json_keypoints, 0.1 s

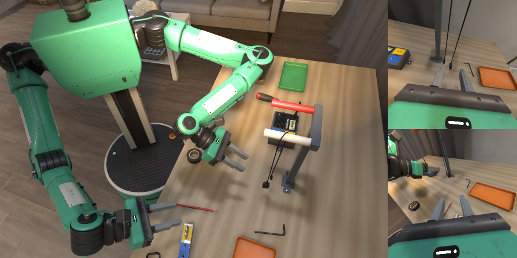R 719 131 968, -6 91 -41, 100 6 -1, 38. L 623 372 944, 56 66 -50, 77 -63 3, 36. Camera 955 174 1588, -62 12 -78, 29 95 -9
{"right": {"points": [725.6, 22.2, 1017.2, 689.9, 129.5, 967.9, 747.6, 133.0, 967.5]}, "left": {"points": [555.9, 293.1, 1003.6, 645.0, 354.6, 944.8, 601.6, 390.1, 942.9]}}

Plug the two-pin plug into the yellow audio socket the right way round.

{"right": {"points": [737.9, 47.5, 1002.0, 700.8, 152.9, 949.5, 758.4, 157.4, 949.6]}, "left": {"points": [585.0, 297.7, 967.1, 665.2, 366.3, 903.5, 618.2, 396.9, 902.1]}}
